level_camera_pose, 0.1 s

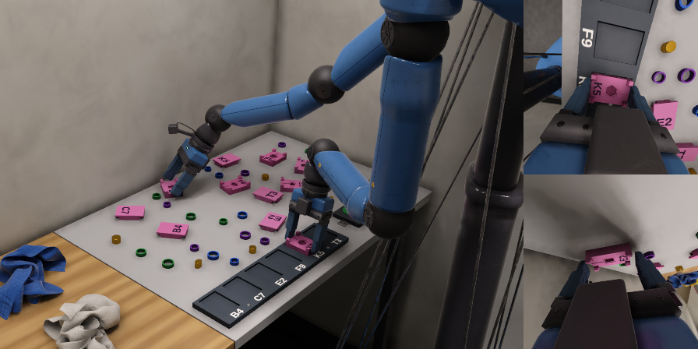R -198 939 1724, -54 82 -18, 32 0 -95, 85. L 150 936 1454, -15 97 -19, -78 0 63, 69. Base. Camera 966, 2 46 89, 100 -5 0
R451735681446582482532500405085 L537734614485597481422500563069 B500500500

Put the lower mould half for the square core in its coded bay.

R451735681446582482532500405066 L537734614485597481422500563066
